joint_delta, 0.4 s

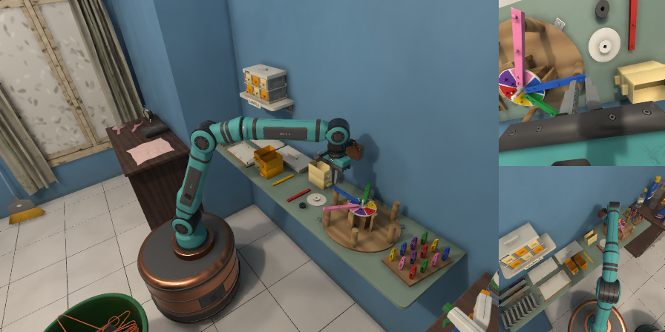R joints 4 19 71 0 89 -47, 850 -59 997, 0 0 -100, -67 74 0, 14. Base. Camera 754 -1035 1718, -22 81 -55, 98 19 -11

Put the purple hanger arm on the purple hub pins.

R433398639514472645500 B500500500
